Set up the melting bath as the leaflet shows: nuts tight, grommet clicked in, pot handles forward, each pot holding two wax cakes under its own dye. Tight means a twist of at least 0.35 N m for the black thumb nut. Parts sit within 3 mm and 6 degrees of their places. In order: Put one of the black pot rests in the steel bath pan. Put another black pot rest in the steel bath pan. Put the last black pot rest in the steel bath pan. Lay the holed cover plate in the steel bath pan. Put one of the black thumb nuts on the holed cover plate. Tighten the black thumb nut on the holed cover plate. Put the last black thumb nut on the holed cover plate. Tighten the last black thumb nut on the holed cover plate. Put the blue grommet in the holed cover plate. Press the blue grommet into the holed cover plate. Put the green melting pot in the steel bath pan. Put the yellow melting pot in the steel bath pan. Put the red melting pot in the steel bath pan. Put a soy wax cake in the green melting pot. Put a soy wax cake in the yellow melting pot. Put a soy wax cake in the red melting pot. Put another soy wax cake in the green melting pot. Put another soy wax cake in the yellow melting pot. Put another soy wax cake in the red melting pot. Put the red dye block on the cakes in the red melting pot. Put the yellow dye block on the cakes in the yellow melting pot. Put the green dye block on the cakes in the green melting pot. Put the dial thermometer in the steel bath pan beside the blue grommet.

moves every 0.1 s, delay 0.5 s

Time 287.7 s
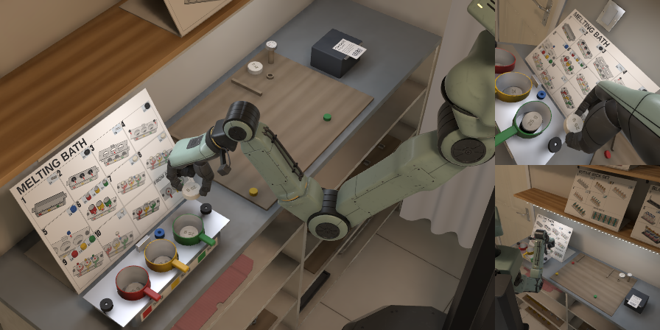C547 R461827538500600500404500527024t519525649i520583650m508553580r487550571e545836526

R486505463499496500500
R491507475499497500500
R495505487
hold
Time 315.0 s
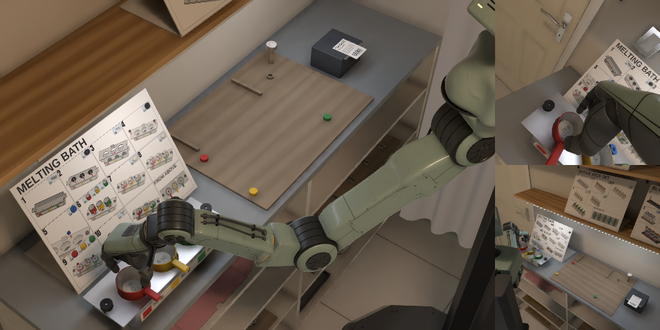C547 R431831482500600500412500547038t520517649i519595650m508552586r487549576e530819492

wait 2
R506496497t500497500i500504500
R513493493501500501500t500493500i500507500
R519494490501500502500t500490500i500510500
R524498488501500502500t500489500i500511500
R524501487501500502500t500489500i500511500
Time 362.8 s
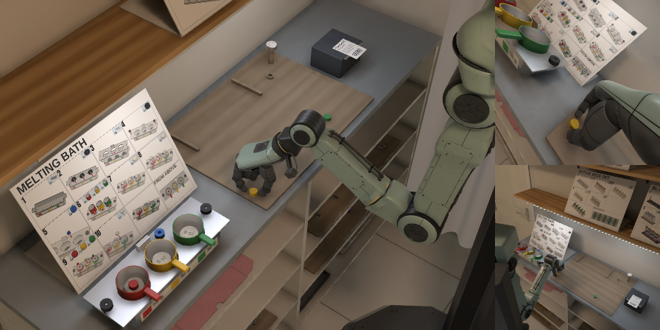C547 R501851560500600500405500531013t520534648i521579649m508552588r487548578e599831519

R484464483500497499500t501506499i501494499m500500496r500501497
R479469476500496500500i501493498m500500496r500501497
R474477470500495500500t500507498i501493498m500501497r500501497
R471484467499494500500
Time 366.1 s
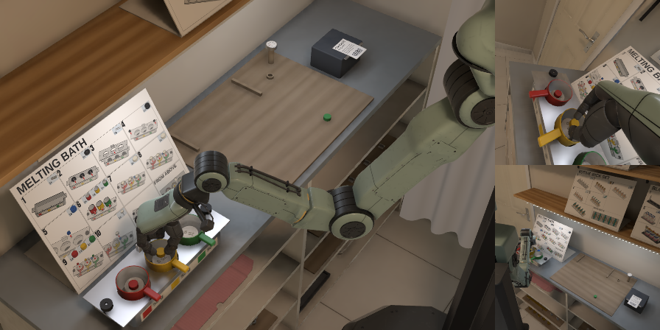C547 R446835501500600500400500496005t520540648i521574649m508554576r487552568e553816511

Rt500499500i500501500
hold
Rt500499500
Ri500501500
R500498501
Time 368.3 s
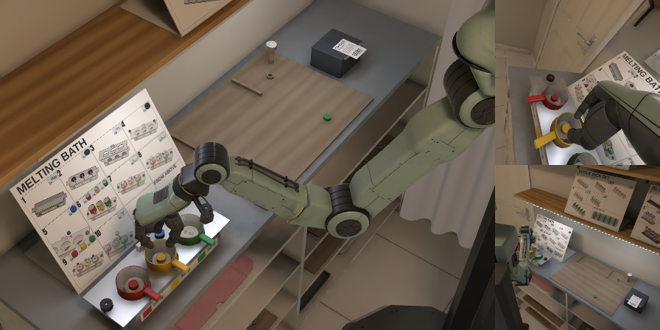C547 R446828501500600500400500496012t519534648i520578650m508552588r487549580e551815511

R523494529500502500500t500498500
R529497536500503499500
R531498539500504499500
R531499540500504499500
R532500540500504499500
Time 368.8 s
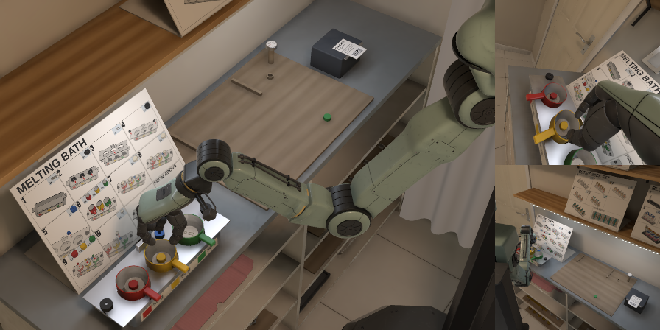C547 R449827504499600500400499498016t519532648i520581650m508553590r487549580e551815511

R533500541500504499500
R533500542501504499500
R533500542501504499500
R533501541500504499500
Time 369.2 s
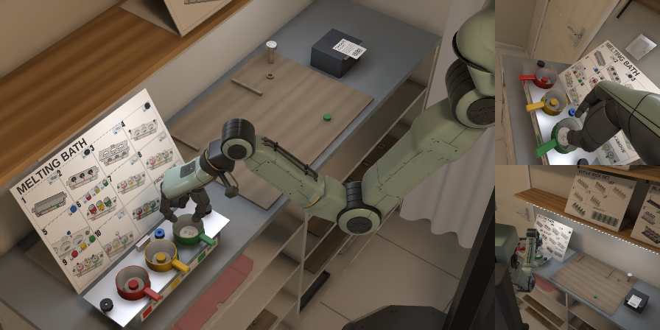C547 R462825519499600500400499502018t519530648i521582650m508553590r487549580e559820517

R533501541500504499500
R532501542500504499500
R533501542500504499500
R533500542501504499500
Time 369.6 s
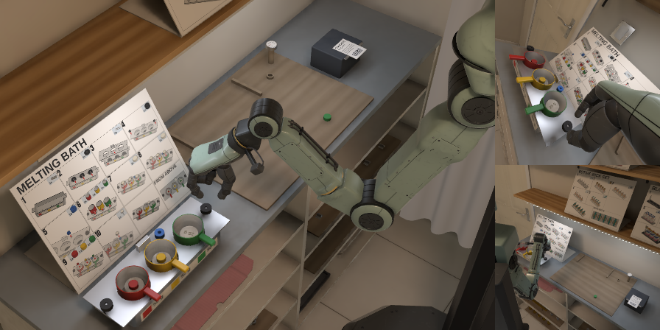C547 R476825537499600500400499508018t519530648i521582650m508553590r487549580e569824523

R533500541501504499500
R532500541500504499500
R532501541500504499500
R533501541501504499500
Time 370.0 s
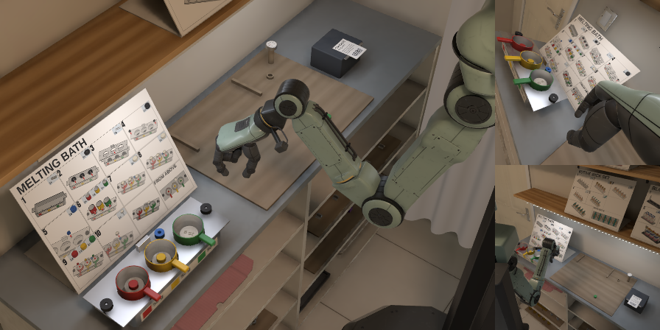C547 R491825554499600499401499514018t519530648i521582650m508553590r487549580e578826527

R533500541501504499500
R533500541500504499500
R533500542500504499500
R532500542501504499500
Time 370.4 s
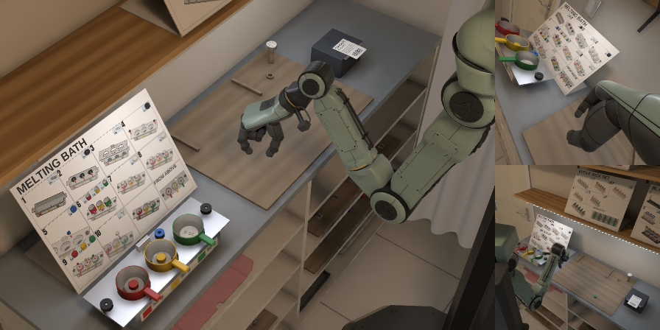C547 R506825572499600499402499520018t519530648i521582650m508553590r487549580e584827531

R532500541501504499500
R532500540500504499500
R532501541500504500500
R532502541501504500500
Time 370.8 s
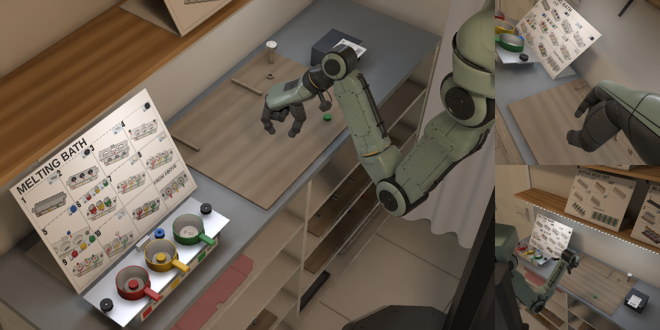C547 R521825590499600499403499526018t519530648i521582650m508553590r487549580e589827537

R532504539501504499500
R531508538500504499500
R528512535500503499500
R520516526501503499500
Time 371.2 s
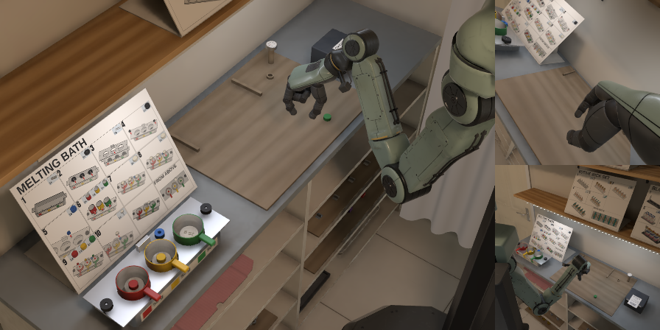C547 R536825608499600499405500532018t519530648i521582650m508553590r487549580e592826544

R511517514
R504511505
hold
hold
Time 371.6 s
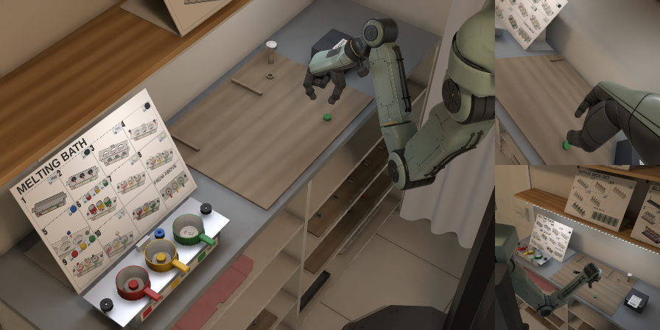C547 R550828625499600499407500537018t519530648i521582650m508553590r487549580e597824552

R500500500
hold
hold
hold
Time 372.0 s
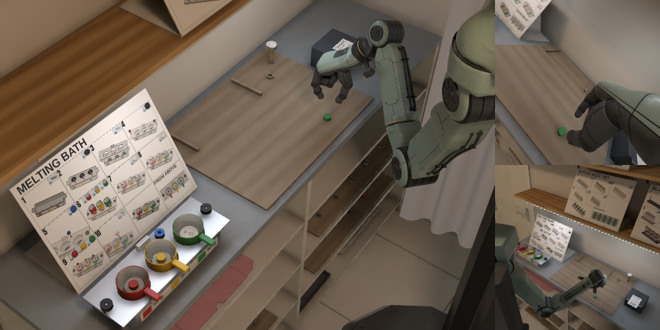C547 R555834631500600499408500539018t519530648i521582650m508553590r487549580e599823554

R499511499
R499523500
R500531500
R500532500
R500527499
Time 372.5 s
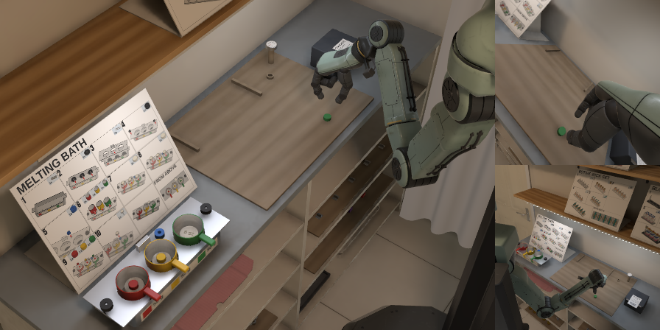C547 R555834631500600500408500539018t519530648i521582650m508553590r487549580e599823553

R500518499
R500509500
hold
hold
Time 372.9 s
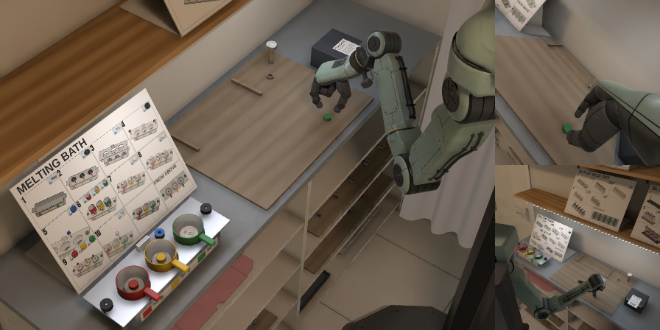C547 R555844631500600499408501539018t519530648i521582650m508553590r487549580e600825550

Rt500501501
Rt500504501i499497501
Rt500505500
R500501500t500506499i500496500
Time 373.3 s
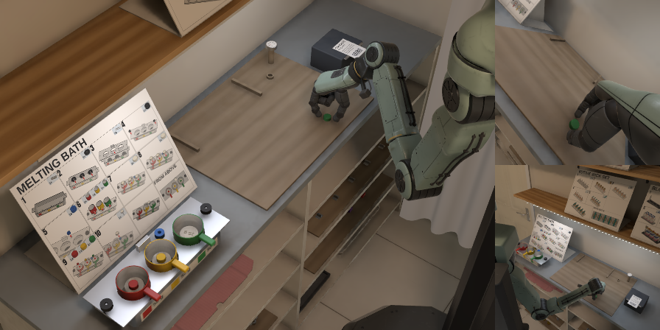C547 R554851631500600500408500539018t519530648i521581650m508553590r487549580e601826546

Rt500506500i501493500
Rt500504500i501493500
Rt500503500i501493500
Rt500504500i501492499
Rt500501500i500496499
Rt501504499i501493498m500500499r500500499
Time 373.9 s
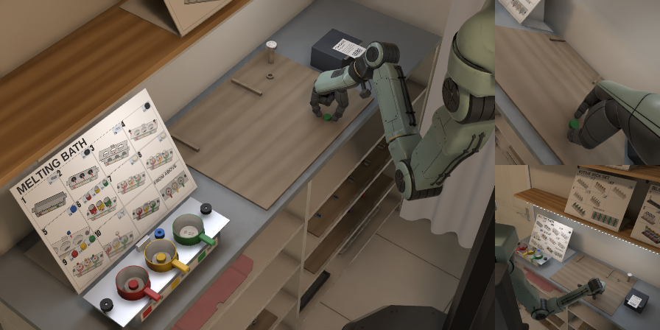C547 R554851631500600500408500539012t519535649i520580651m508553590r487549580e601826546

Rt501508497i502490497m500499496r500500496
Rt501511496i502488496
R501499499m500500496r500500496
R500488499m500500496r500500497
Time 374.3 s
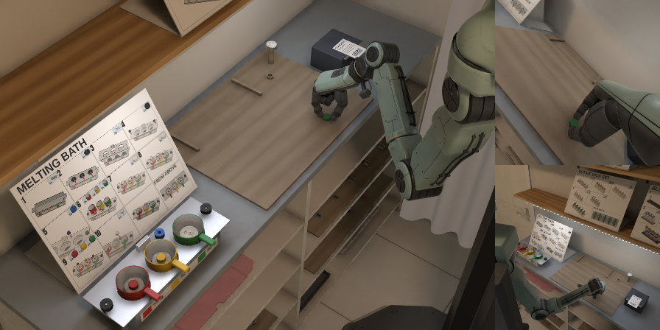C547 R554850631500600500408500539006t519538649i521575651m508553590r487549580e601826546

R498474498t501510498m500500496r500500497
R494464493m500500496r500500497
R490461487m500500496r500501497
R484464479
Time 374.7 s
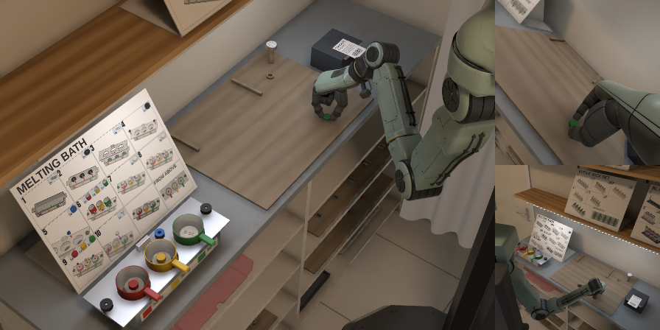C547 R554851631500600500408500539005t519539648i521573650m508552587r487549576e601826546

R477471472t502511497i501490497m500500496r500501497
R472479467
R470486463
R468492460m500501498r500501498
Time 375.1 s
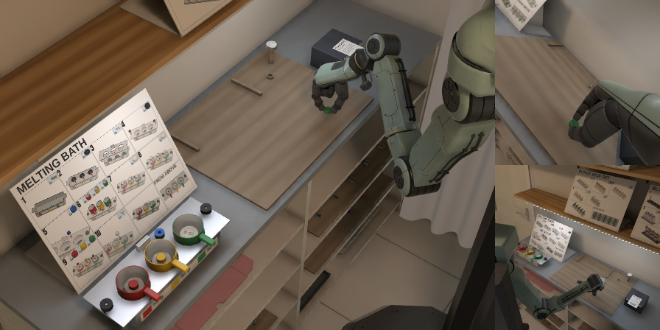C547 R553841629500600500408500539005t519538649i521572650m508552582r487549573e600825549

R467496459
R467498459
R467499458
R467500458
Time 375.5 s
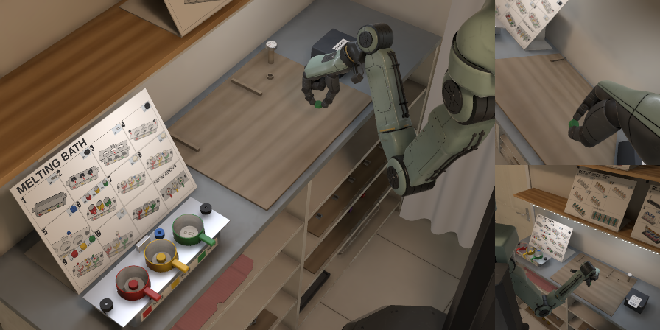C547 R544828618500600500408500539005t519538649i521572650m508553578r487550569e595825548

R467500458
R467500458
R467500459
R466500459
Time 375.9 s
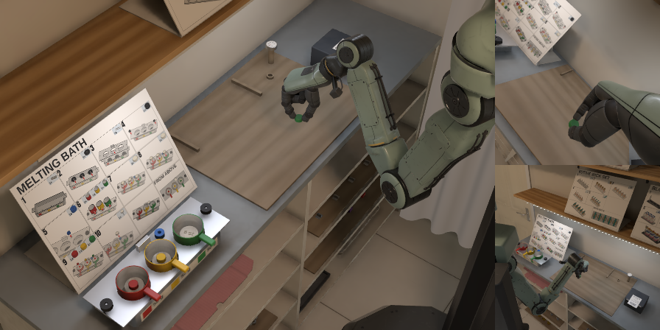C547 R529825601501600500408500539005t519539649i521572650m508554576r487551567e591827540

R466500459
R467500459
R467500459
R467500458
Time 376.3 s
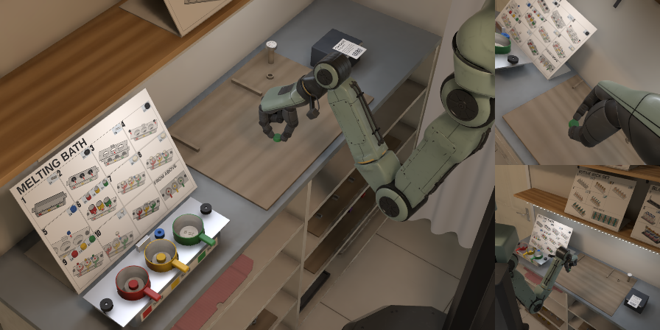C547 R514825582501600500408501539005t519539649i521572650m508554576r487551567e588828533

R467499458
R467499459
R467500459
R467500459
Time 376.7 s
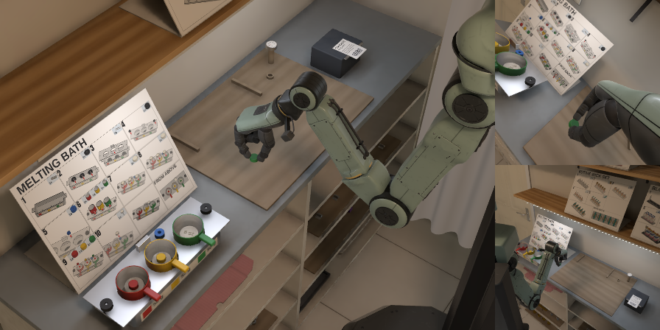C547 R499825565501600500408501539005t519539649i521572650m508554576r487551567e582828527

R468501459
R468502460
R470503462t503511497i501491498r500501500
R476505470
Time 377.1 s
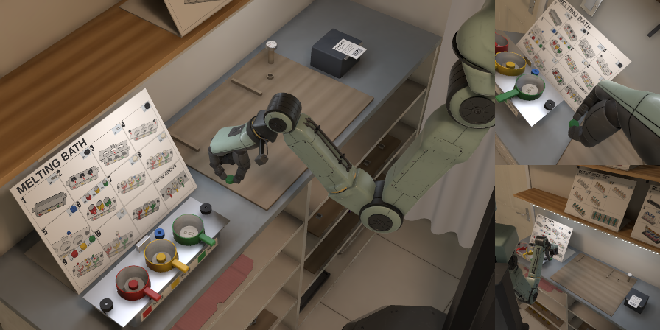C547 R484825546501600500408501539005t519539649i521572650m508554576r487551567e574826523

R484507480
R492505491
hold
Ri502489497m500501500
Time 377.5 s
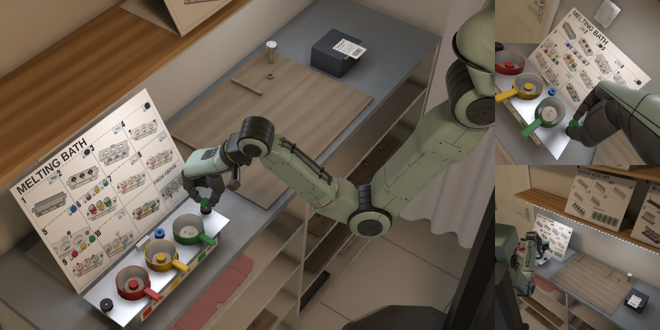C547 R469826529501600500408501539005t519539649i521572650m508554576r487551567e565822517

hold
R500500500500500501500
hold
hold
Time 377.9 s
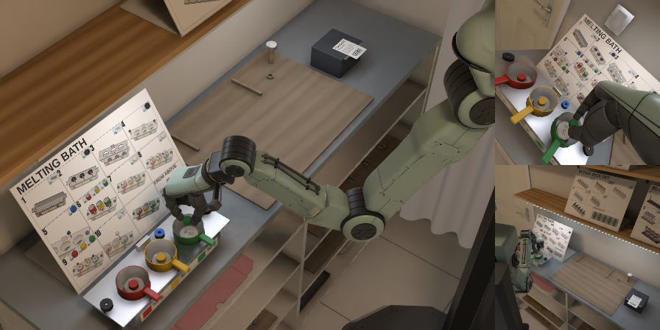C547 R461828519501600500408501539005t520539648i521573651m508553576r487552567e560820513

hold
R500508502
R500516503
R501518502
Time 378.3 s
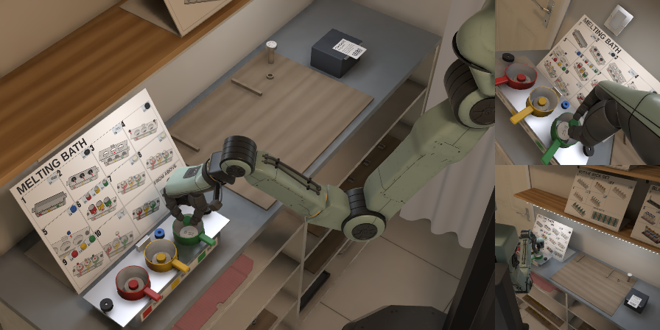C547 R461828519500600500408500539006t520539648i521573651m508554576r487552567e561821513

R501514500
R500508500
R500502500
hold
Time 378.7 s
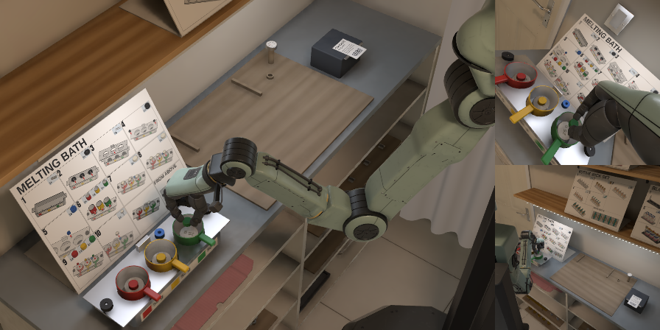C547 R461831520500600500408500539006t520539648i521573651m508554576r487552567e562821513

hold
Rt501508498i501492498
Rt500503499i500497499
Rt500499500i500501500
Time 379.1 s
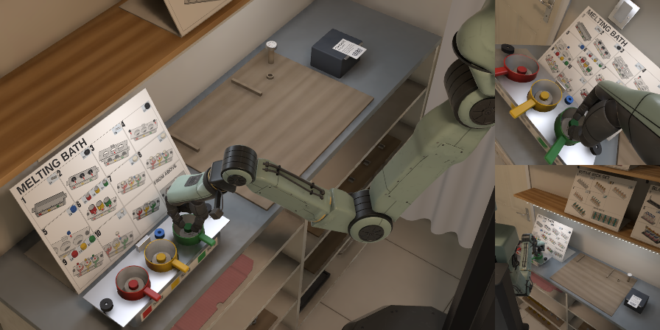C547 R461836520500600500408500539006t520539648i521573651m508554576r487552567e565822513

hold
Rt500499500i500501500
Rt500499500
Rt500497500i499503500
Rt500496500
Rt500497500i499503500m500499501r500499501
Rt500499500i500501499m500498505r500498506
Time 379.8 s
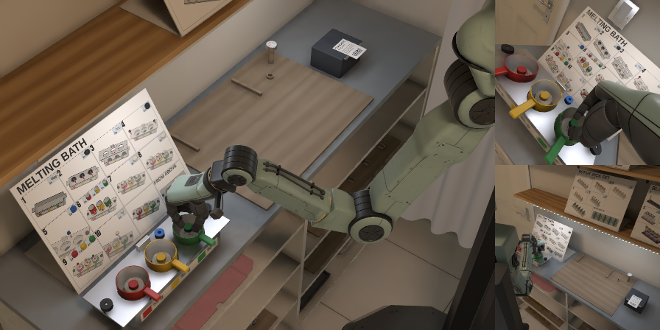C547 R461836520500600500408500539008t520538649i521575651m508554576r487552567e565822513

R500499500
R500492500m500498504
R500484500m500500502
R500482500t500501500m500500503r500499503
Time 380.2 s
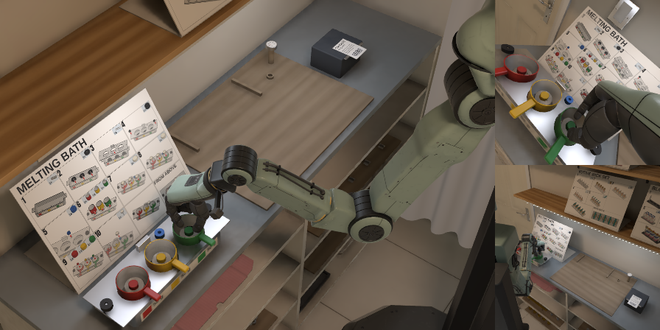C547 R461836520500600500408500539012t520535649i521578651m508554576r487552567e565822513

R500486500m500499504r500499504
R500492500m500499504r500499505
R500497500i500499500m500499504
Rm500500503r500500502
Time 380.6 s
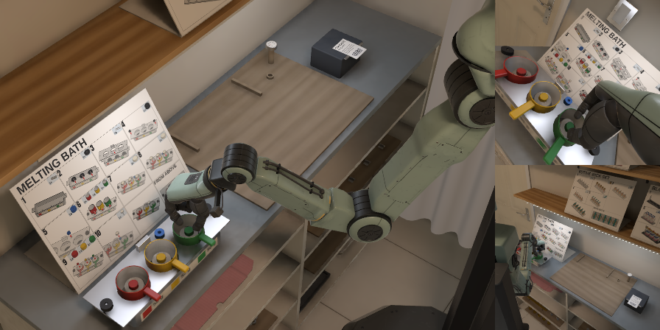C547 R461833520499600500408499539012t520534649i521578650m508552581r487550573e564822513

Rr500500501
Rm500501502r500500501
hold
Rm500501502
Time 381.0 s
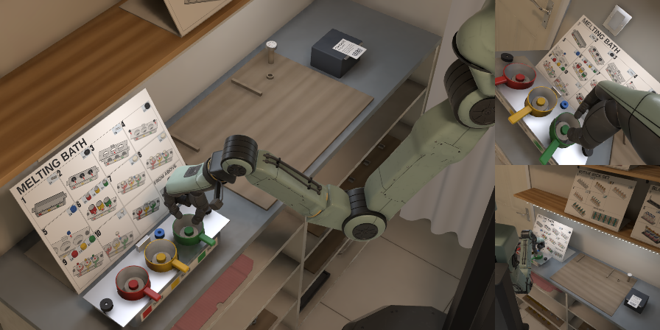C547 R461828520499600500408499539010t520535649i521578650m508551585r487549578e561821513

Rm500501502
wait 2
Rt499498501i500502501
Rt499489502i500514502m499501513
Rt499472502i502529502m498516539
Rt500460500i506539500m497545555
Rt501463497i508532497m498566545
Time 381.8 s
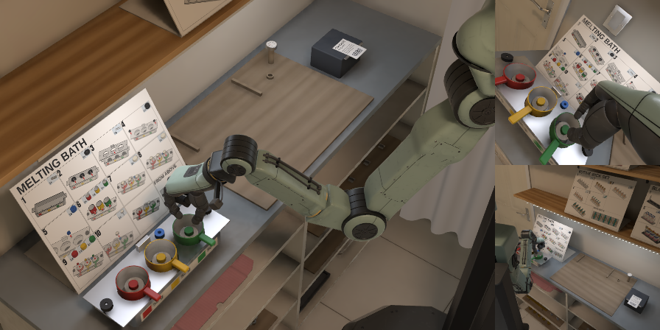C547 R461828520500600500408500539011t520535649i521578650m508552590r487549579e561821513

Ri508520496m502557521
Ri505508498m503533503
Rt500497499m503513499
Rm501505500
R502499506t500503501i500493501m500494500
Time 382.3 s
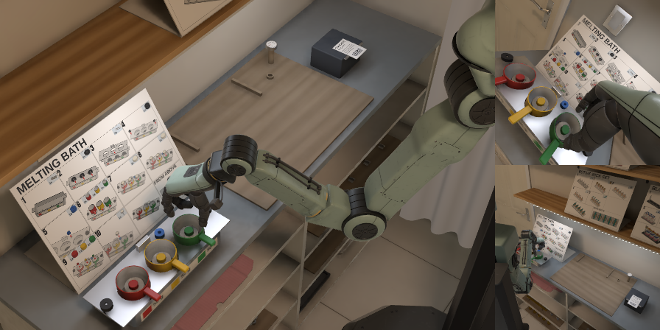C547 R461828520500600500408500539057t519510651i523605653m506566629r487549579e561821513

R506497518500501500500t500506501i500489501m500489500
R509497531t500510501i500488501m500488500
R512498541500502501500t500511500i500489500m500490500
R514498547501502502500t499511500i500490500m500490500
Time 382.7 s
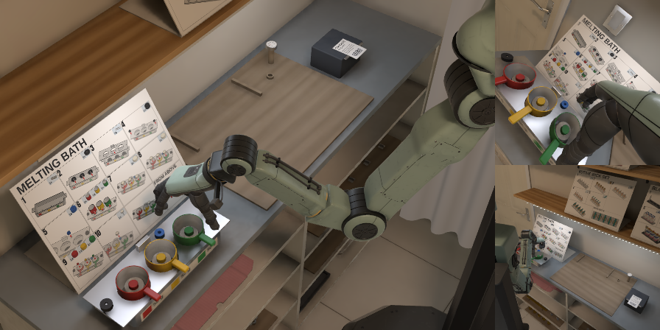C547 R461828520500600500408500539115t520488648i531625649m508624649r487549579e561821513

R515499548501502501500t499510500i500489500m500489500
R515500548501502501500t500511500i500489500m500489500
R514500549501502501500t500511500i500489500m500489500
R514500550501502501500t500511500i500489500m500489500
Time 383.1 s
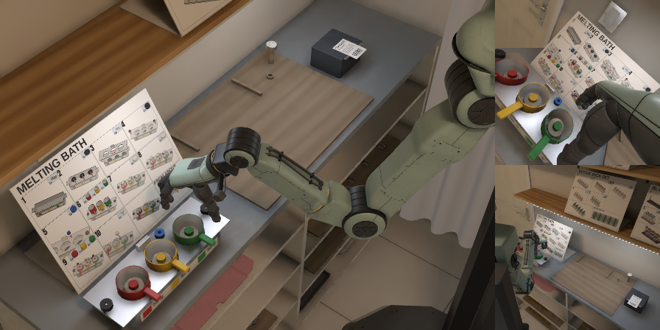C547 R464827527500600500408500540102t520494649i531614650m508615650r487549579e562821516

R515500550501503501500t500510500i500495500m500490500
R515500550501503501500t500510500i500495500m500495500
R515500550501502501500t500499500i500498500m499500500
R515500550501502501500t500502500i500495500m500498500r500500499
